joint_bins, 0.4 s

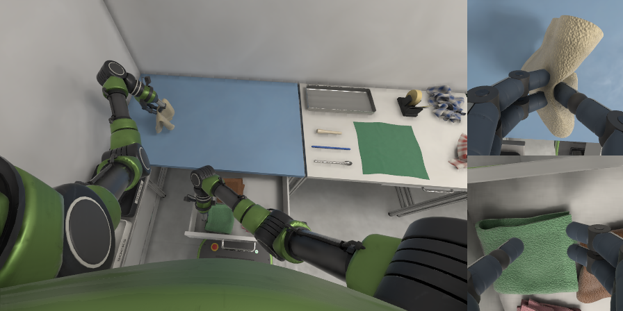R joints -53 16 58 31 -100 51, 289 147 748, 0 0 -100, 100 1 0, 40, tips 0 -29 146, 12 28 147, -12 28 147. L joints 26 35 65 42 -107 71, 654 412 969, 17 0 -98, 1 -100 0, 1, tips 0 15 144, 12 -4 146, -12 -3 145. Torso joints 707. Base. Head 6 63. Camera 97 9 1692, 45 4 -89, 10 -99 0

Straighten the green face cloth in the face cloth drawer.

128 128 128 128 128 128 81 128 128 128 128 128 128 128 128 128 128 128 128 128 128 128 0 128 128 128 128 128 128 128 128 128 128 128 128 128 128 128
